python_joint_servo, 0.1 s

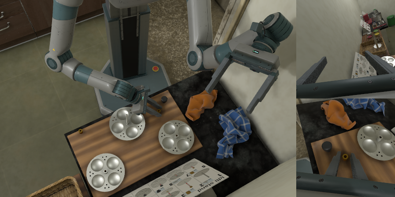R joints 8 24 -41 109 -140 60 -26, 468 -10 32, 25 61 -75, 92 -38 0, 32. L joints 56 -13 19 111 42 -113 127, 706 78 600, 56 -77 -29, -81 -44 -40, 128. Torso joints 884. Camera 973 -290 1355, -40 17 -90, 31 95 4
right.servo_j([0.148, 0.427, -0.722, 1.907, -2.436, 1.051, -0.446])
right.gripper.move(0.032)
left.servo_j([0.971, -0.222, 0.331, 1.932, 0.725, -1.978, 2.214])
left.gripper.move(0.128)
torso.move(0.884)

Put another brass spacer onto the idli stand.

right.servo_j([0.147, 0.426, -0.723, 1.905, -2.435, 1.050, -0.447])
right.gripper.move(0.000)
